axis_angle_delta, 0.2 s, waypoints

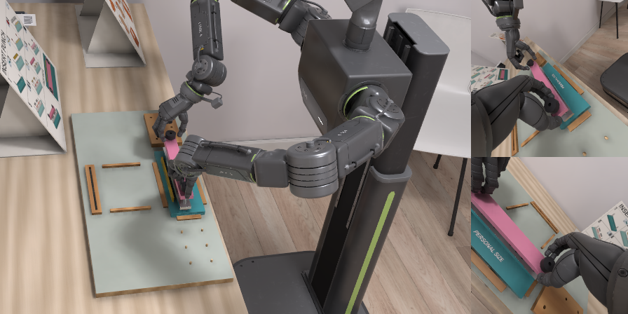R 461 -102 99, -2 -1 -100, 98 17 -2, 34, tips 12 16 104, 20 62 105, 5 62 105, -9 33 55, -18 33 49. L 465 104 97, 0 2 -100, 7 100 2, 34, tips 12 -16 104, 20 -62 105, 6 -62 106, -9 -34 53, -18 -33 49. Base. Camera 827 1305 1208, -29 -73 -62, -96 26 14

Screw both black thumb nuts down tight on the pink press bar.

right position: 0.2 -0.3 0.2; rotation: 0.02 -0.03 1.00 28.0; gripper: 3.4; thumb: 0.0 0.0 0.0; index: 0.0 0.0 0.0; middle: 0.0 0.0 0.0; ring: 0.0 0.0 0.1; little: 0.1 0.0 0.1
left position: -0.1 -0.3 0.2; rotation: -0.05 -0.01 1.00 28.0; gripper: 3.4; thumb: 0.0 0.0 0.0; index: 0.0 0.0 0.0; middle: 0.0 0.0 0.0; ring: 0.0 0.0 0.2; little: 0.0 0.0 0.0
